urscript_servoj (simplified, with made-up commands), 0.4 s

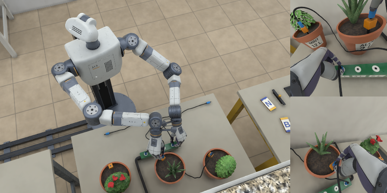R joints 92 -4 -93 53 52 -85 118, 730 38 221, 27 21 -94, 61 -79 0, 6, tips 15 32 124, 16 62 125, 7 44 73, -10 40 65, -22 39 58. L joints 49 34 -48 85 42 -61 51, 680 167 81, 4 -34 -94, -99 -13 0, 6, tips 15 -31 124, 16 -61 126, 7 -44 73, -10 -41 65, -21 -39 59. Torso joints 672. Base. Camera 1007 -218 1540, -42 24 -87, 52 86 -1
right: servoj([1.6095, -0.0666, -1.6251, 0.9167, 0.9128, -1.4906, 2.0564])
right: rq_move(240)
right: set_thumb([0.015, 0.032, 0.124])
right: set_index([0.016, 0.062, 0.125])
right: set_middle([0.007, 0.044, 0.073])
right: set_ring([-0.010, 0.040, 0.065])
right: set_little([-0.022, 0.039, 0.058])
left: servoj([0.8539, 0.5958, -0.8402, 1.4830, 0.7335, -1.0636, 0.8981])
left: rq_move(240)
left: set_thumb([0.015, -0.031, 0.124])
left: set_index([0.016, -0.061, 0.126])
left: set_middle([0.007, -0.044, 0.073])
left: set_ring([-0.010, -0.041, 0.065])
left: set_little([-0.021, -0.039, 0.059])
set_torso([0.672])
set_base([0.000, 0.000, 0.0000])

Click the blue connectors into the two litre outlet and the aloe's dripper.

right: servoj([1.6318, -0.0241, -1.6104, 0.9970, 0.9230, -1.5316, 2.0719])
right: rq_move(205)
right: set_thumb([0.015, 0.023, 0.124])
right: set_index([0.015, 0.069, 0.125])
right: set_middle([0.007, 0.044, 0.074])
right: set_little([-0.022, 0.039, 0.059])
left: servoj([0.8770, 0.6386, -0.8407, 1.5090, 0.7780, -1.0780, 0.8903])
left: rq_move(209)
left: set_thumb([0.015, -0.024, 0.124])
left: set_index([0.015, -0.069, 0.125])
left: set_middle([0.007, -0.044, 0.074])
set_base([0.000, 0.000, 0.0006])
